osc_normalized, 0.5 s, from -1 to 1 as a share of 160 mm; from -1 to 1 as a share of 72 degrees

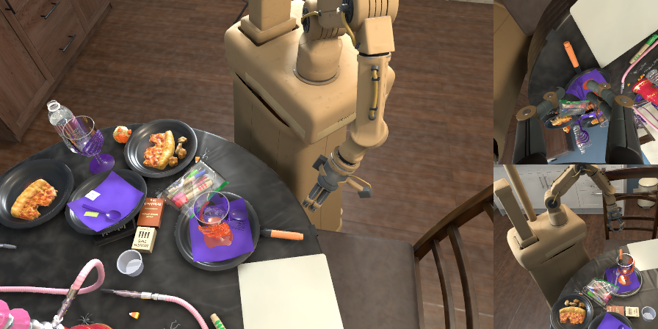R 315 -207 182, -11 -37 -92, 51 -82 27, 29, tips 0 -23 121, 10 21 123, -10 21 123. Camera 582 -533 923, -48 28 -83, 55 84 -3

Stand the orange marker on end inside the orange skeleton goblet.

[0.057, -0.034, -0.597, 0.035, 0.088, 0.195, 0.28, 0.000, 0.000, 0.000, 0.000, 0.000, 0.000, 0.000, 0.000, 0.000]
